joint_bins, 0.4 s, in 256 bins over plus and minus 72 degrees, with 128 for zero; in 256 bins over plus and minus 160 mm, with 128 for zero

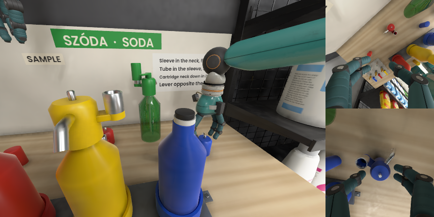R joints 82 44 -76 79 84 -78 118, 532 -146 66, -1 1 -100, 40 -92 -1, 63, tips 0 -41 145, 12 40 147, -12 39 146. L joints 130 72 -112 79 -59 88 -95, 517 335 361, -1 0 -100, -50 -87 0, 40, tips 0 29 145, 12 -28 146, -12 -28 146. Torso joints 472. Base. Camera 201 -1 301, 93 -1 -37, -1 -100 0

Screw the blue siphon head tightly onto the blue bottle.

125 126 127 125 126 131 127 86 128 134 128 128 122 128 128 122 128 128 128 128 128 128 128 128 82 128 128 128 128 128 128 128 128 128 128 128 128 128
